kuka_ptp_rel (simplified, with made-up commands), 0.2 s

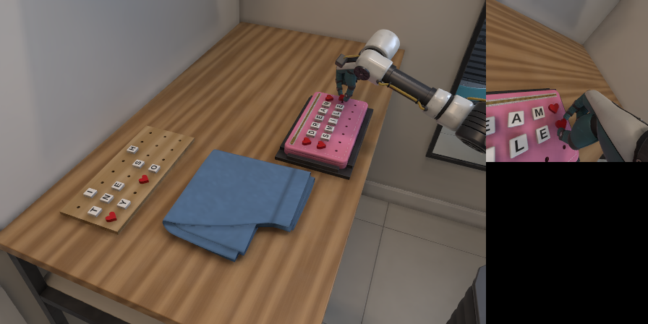R joints 33 57 72 29 -75 35, 478 -698 68, -1 -2 -100, 62 -79 1, 9, tips 16 30 124, 15 63 126, 6 45 63, -10 43 56, -22 42 51. Torso joints 259. Base. Camera 435 407 710, 24 -72 -65, -95 -31 0

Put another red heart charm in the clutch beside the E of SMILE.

PTP_REL {A1 -1.44, A2 0.90, A3 0.69, A4 1.62, A5 1.45, A6 -0.51}
GRIP(0.0)
